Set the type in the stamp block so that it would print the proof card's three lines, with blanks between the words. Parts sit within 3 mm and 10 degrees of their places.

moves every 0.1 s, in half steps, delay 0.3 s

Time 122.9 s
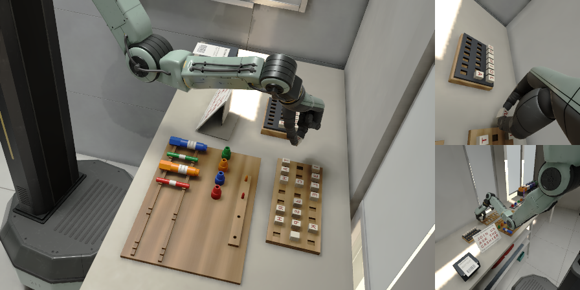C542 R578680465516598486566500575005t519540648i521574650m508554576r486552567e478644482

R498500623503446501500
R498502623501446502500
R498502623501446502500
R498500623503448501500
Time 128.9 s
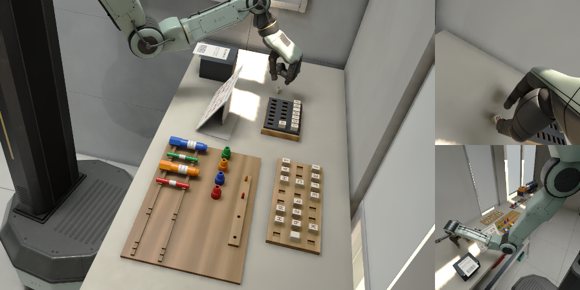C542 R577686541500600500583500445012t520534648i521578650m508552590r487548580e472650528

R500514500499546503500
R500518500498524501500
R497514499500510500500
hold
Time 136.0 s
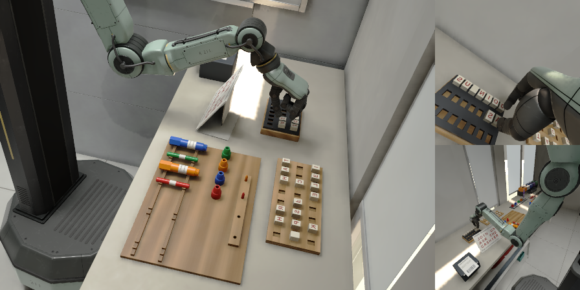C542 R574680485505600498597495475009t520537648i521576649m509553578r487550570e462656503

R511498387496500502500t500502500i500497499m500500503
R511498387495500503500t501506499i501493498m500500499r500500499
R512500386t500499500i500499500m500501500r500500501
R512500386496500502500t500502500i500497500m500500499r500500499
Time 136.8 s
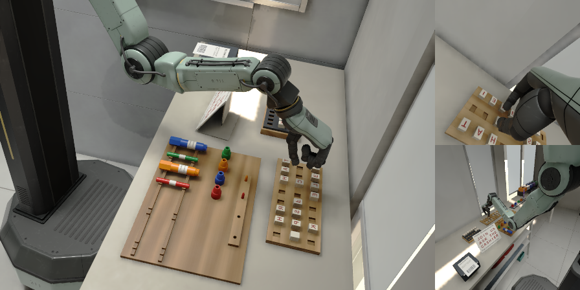C542 R579680434500600494597499476007t520537648i521574650m508552588r487549579e476644481

R510512405495500503500
R508524428t500499500
R505536460
R503538488
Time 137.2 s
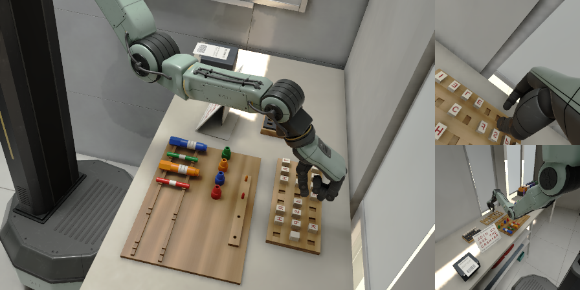C542 R581680409498600491597500476008t520537649i521576650m508552589r487548580e483632467

R501526502
hold
hold
hold
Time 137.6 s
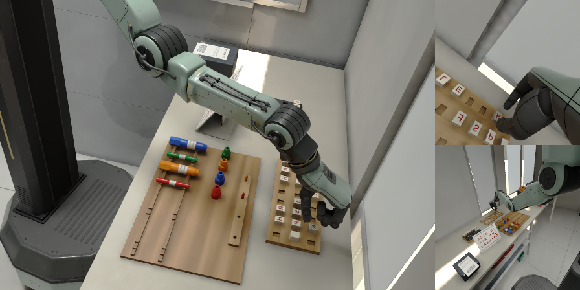C542 R582687398497600491597501476009t520536649i521576650m508553589r487549580e486624460

R498508501
R500516500
R500518500
R500514500t500502500i500499500
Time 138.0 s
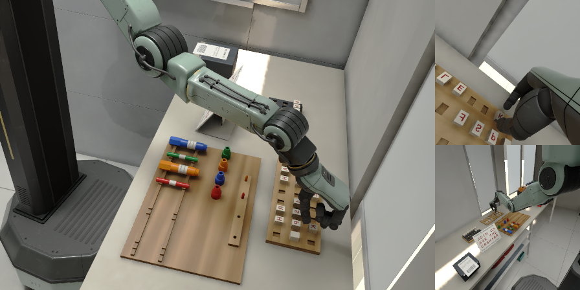C542 R582688398497599490597500476009t520536649i521576650m508553589r487549580e486625460

R500510500t500505500i501496500
R500504500t500505500
Rt500501500i499500500
Rt500505498i500496498m500500499r500500499
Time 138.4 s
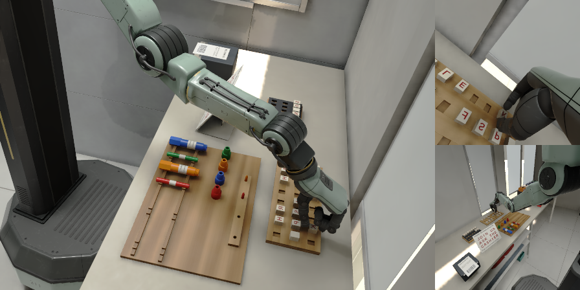C542 R582691398497599490597500476009t520537649i521576650m508553589r487549580e486624460

Rt501509497i501491497m500500496r500500496
Rt501513496i502487496
Ri502488497m500500496r500500496
R500496500m500500496r500500497
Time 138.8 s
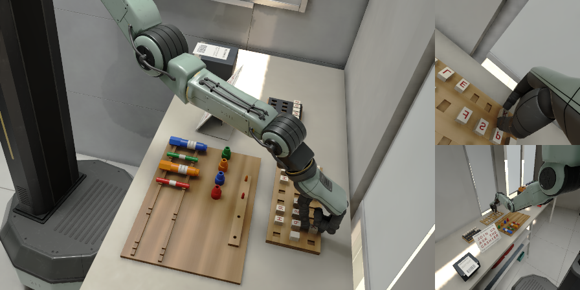C542 R582692398497599490597500476006t520539649i521575650m508553589r487549580e486624460

R500482500m500500496r500500497
R498466501m500500496r500500497
R499454507500496500500m500500496r500501497
R498450519500492500500
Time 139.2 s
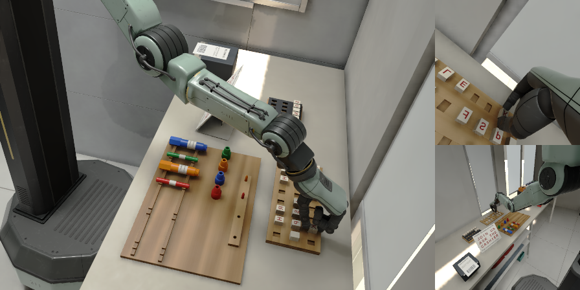C542 R582691398497599490597500476004t520540648i521574650m508553583r487549574e486625460

R498462556500476500500m500500497r500501497
R496480595500458500500m500501497r500501497
R496494617501448502500
R495500626501444502500
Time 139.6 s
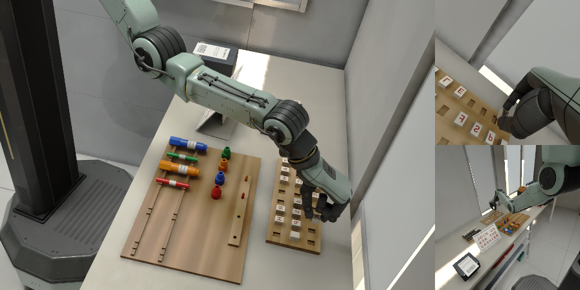C542 R582681402498599489598500481004t519540648i521574650m508553579r487550571e484629463

R494502627503442501500m500500499r500501499
R494502627503442501500
R494502629503442501500
R494502629503442501500
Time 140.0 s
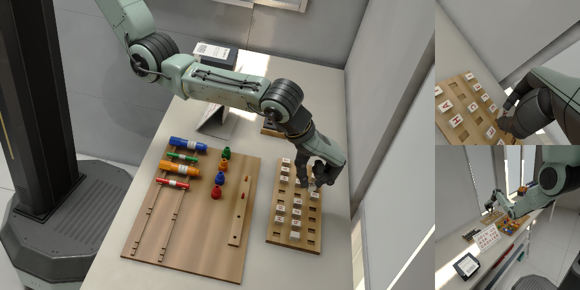C542 R581680427502599489598500521005t519540648i521574650m508554576r487550568e481637471

R494502629503442501500
R496502628503442501500
R496502628503442501500
R496502628503442501500
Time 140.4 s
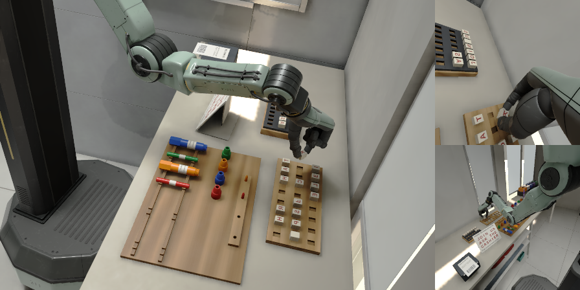C542 R580680452506599491583500556005t519540648i521574650m508554576r487551568e480640478

R496500628503442501500
R496500628503442501500
R496500628503442501500
R494500627503444501500
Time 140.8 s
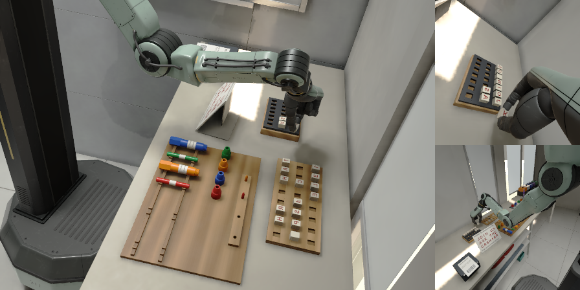C542 R579680479510599494552500585005t519540648i521574650m508554576r487551568e484640486

R494502629503444501500
R495502626501442502500
R496502623501444502500
R496508613503450501500
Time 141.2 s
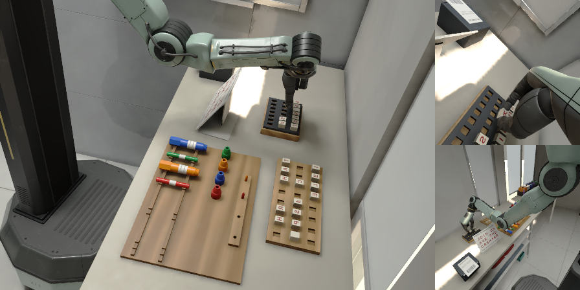C542 R577680507511599499511499599005t519540648i521574650m508554576r487551568e490637495

R497530579503464501500
R497550541502482499500
R500552513502494499500t502511497
R499544503
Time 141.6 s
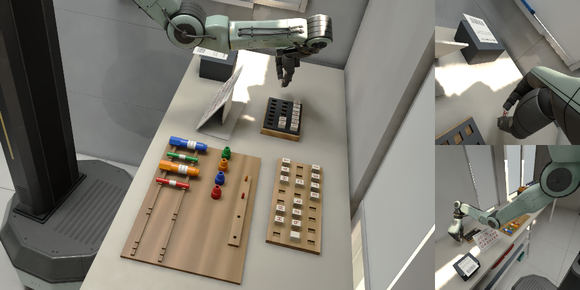C542 R577681534509599504470499595005t519540648i521574650m508554576r487551568e500629508

R500530500
R500518500
R502508499
hold
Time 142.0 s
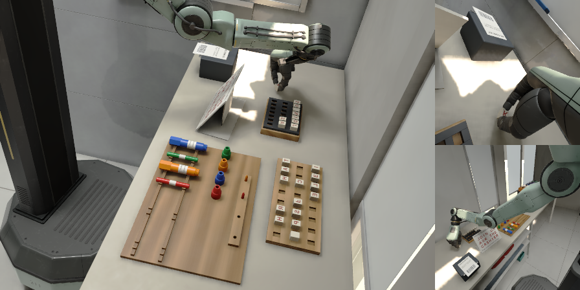C542 R576692540508599506461498592005t520540648i521574650m508554576r487551568e503626510

hold
Rt501509498i501492498
Rt500503499i500497499
Rt500499500i500501500
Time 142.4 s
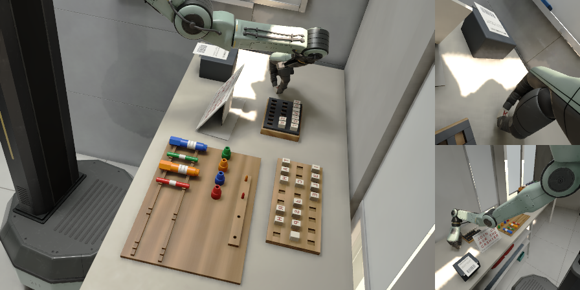C542 R576693540509599506461498592005t520540648i521574650m508554576r487551568e503626510

R500504500
R500500500t500499500i500501500
hold
Rt501497500i500503500
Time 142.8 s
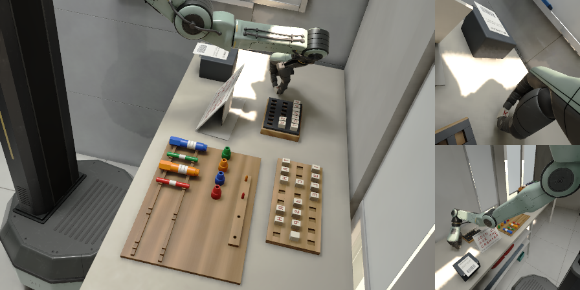C542 R576694540509599506461498592006t520539648i521575650m508554576r487551568e503626510

Rt501495500i500504500
Rt500496500m500500501r500499501
Ri499501500m500499506r500498506
Rt499499500i499500500m500499507r500497508
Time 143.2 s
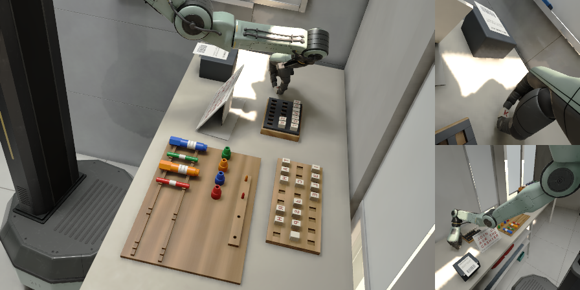C542 R576694540509599506461498592009t520537649i521576650m508554576r487551568e503626510

R500498500i499500500m500499505r500498508
Rm500498505r500499506
Rt500499500m500498505r500500504
R500498500
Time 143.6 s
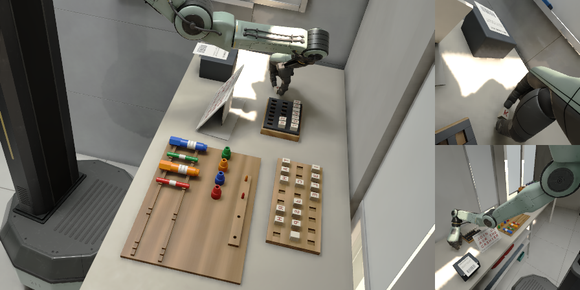C542 R576694540509599506462498592014t520533649i520580650m508553581r487549573e503626510

R500488500m500500503
R500480500m500501502
R500474500
R498470501m500501501
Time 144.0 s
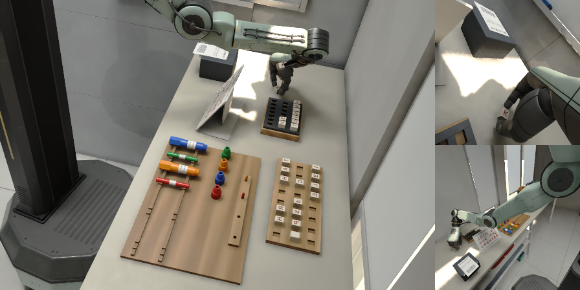C542 R576694540509599506462498592013t519532649i520580650m508550586r487548579e503626510

R500476500501512502500m500501501
R500486500499526503500m500501501
R498494501500544504500
R498496501502560504500
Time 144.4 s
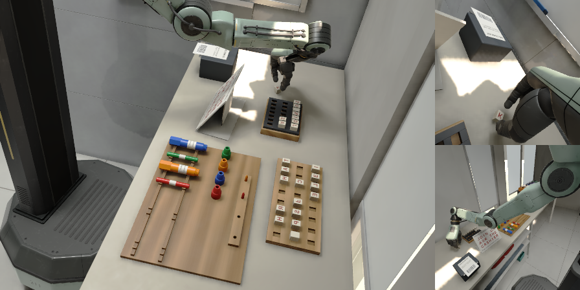C542 R576688540509599506462498592014t520532649i520580650m508551588r487548579e502627510

R500500500502570504500
R500500500503576505500
R501500502503578505500
R499500503500576504500
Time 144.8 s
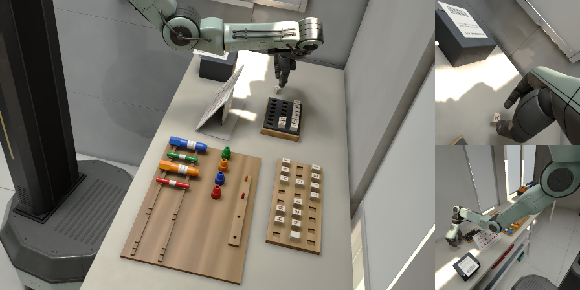C542 R576686540507600503500498600014t520532649i520580650m508552589r487548579e490639509

R499500503500574504500t500502500i500498500
R499500503501572502500t500504499i500496499
R500502500501570502500t500501500i500499500
R500502500501568502500t500501500i500498500
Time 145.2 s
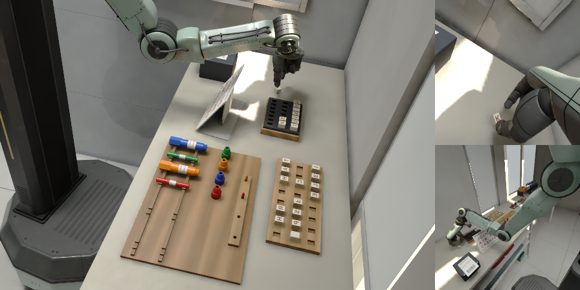C542 R576686540504600500555498583014t520532649i520580650m508552589r487548579e476649512

R501502502501568502500t500505499i501494499m500500498r500500498
R501500502501566502500t500500501i500501500m500501501r500500501
R501500502499566503500i500502500r500500501
R499502503499568503500t500497501
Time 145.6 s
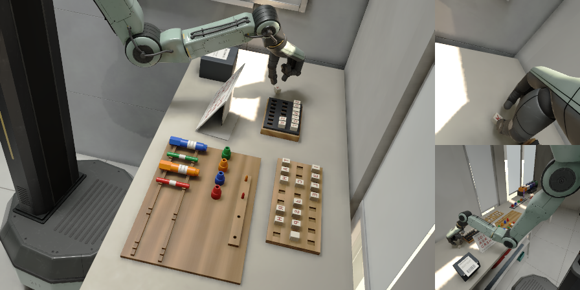C542 R576686540502600500590499543011t520535648i521577650m508552589r487548579e467654515

R498502501498568501500
R498502501498568501500
R499502503498568501500
R501502502498570501500
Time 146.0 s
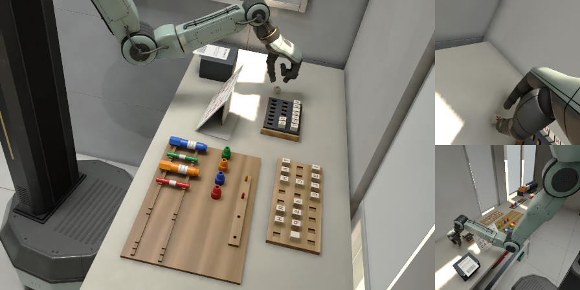C542 R576686541500600501600500500012t519535649i521577650m508553590r487548580e466655519

R501502502498574501500
R501502502498574501500
R499504503499570503500
R499508503499560503500
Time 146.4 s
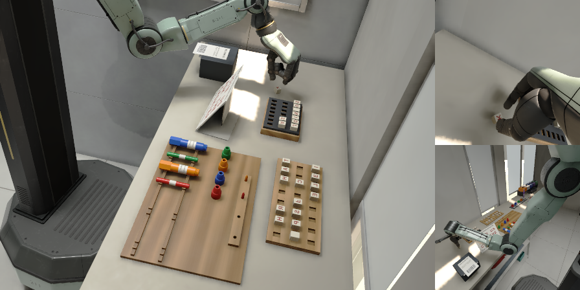C542 R576686541501600501582500443012t520534649i521578650m508553590r487548580e471651528

R500516500499540503500
R500518500498522501500
R500510500
hold
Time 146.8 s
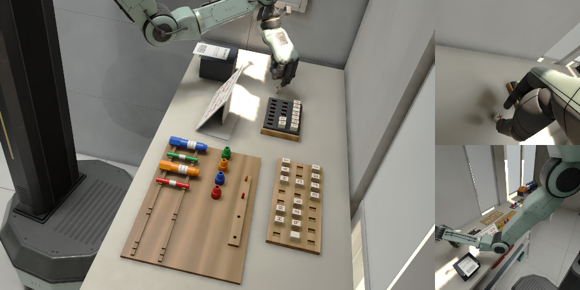C542 R576687541501600501549500413012t520534649i521578650m508553590r487548580e478645533

hold
hold
R500502496501500502500
hold
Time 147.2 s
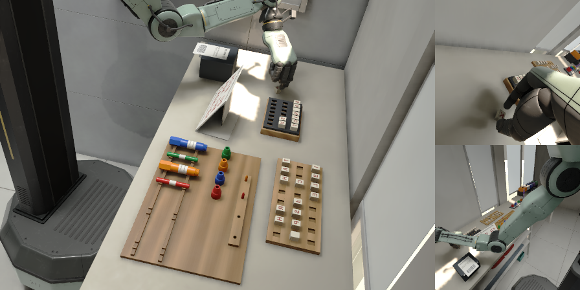C542 R576689541501600500541499409012t520534649i521578650m508553590r487548580e480643535

R500506496
R499514498
R500518500
R501516502t500503500
R500508500t500507500i500496501
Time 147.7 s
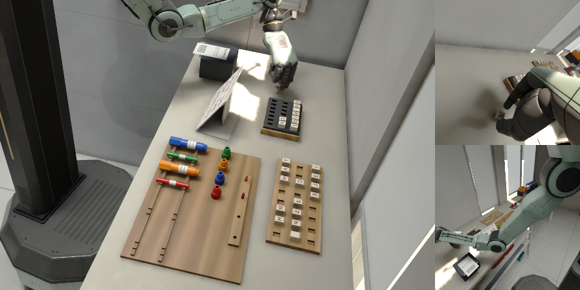C542 R576690540500600500541500409012t520534649i521578650m508553590r487548580e481643534

hold
R500500500t500506500i500495500
Rt500503499
Rt500507497i501491497m500499497r500500498
